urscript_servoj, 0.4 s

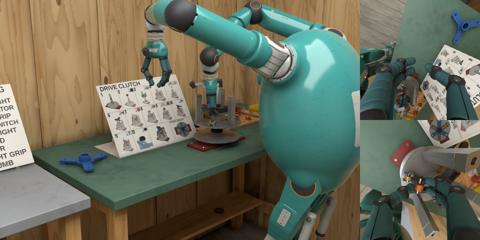R joints 127 12 -106 91 110 -74 144, 375 57 167, 16 -31 -94, 62 -71 34, 21, tips 0 -19 144, 12 18 146, -12 20 146. L joints 128 92 -109 109 -66 86 50, 401 349 314, 1 -1 -100, 97 24 1, 19, tips 0 19 145, 12 -17 147, -12 -17 147. Torso joints 480. Base. Camera -708 1471 604, 64 -72 -26, -75 -66 -1
servoj([2.2129, 0.2143, -1.8556, 1.5904, 1.9113, -1.2955, 2.5141]) # right
rq_move(212) # right
set_thumb([0.000, -0.019, 0.144]) # right
set_index([0.012, 0.018, 0.146]) # right
set_middle([-0.012, 0.020, 0.146]) # right
servoj([2.2319, 1.6062, -1.9068, 1.9051, -1.1559, 1.4947, 0.8775]) # left
rq_move(217) # left
set_thumb([0.000, 0.019, 0.145]) # left
set_index([0.012, -0.017, 0.147]) # left
set_middle([-0.012, -0.017, 0.147]) # left
set_torso([0.480])
set_base([0.000, 0.000, 0.0000])

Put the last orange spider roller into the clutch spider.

servoj([2.2887, 0.2931, -1.7760, 1.5983, 1.9798, -1.3969, 2.4590]) # right
rq_move(210) # right
set_thumb([0.000, -0.020, 0.144]) # right
set_middle([-0.012, -0.018, 0.147]) # left
set_base([0.000, 0.000, -0.0001])
